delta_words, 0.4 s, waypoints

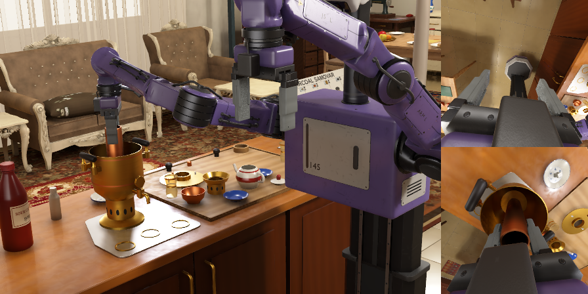R -320 493 1731, 0 100 0, -6 0 100, 48. L 65 275 1054, 0 100 0, -69 0 73, 94. Base. Camera 1684, -1 29 96, 100 3 0

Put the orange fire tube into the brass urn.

R right 1 down 11 close 10 L right 1 B500500500
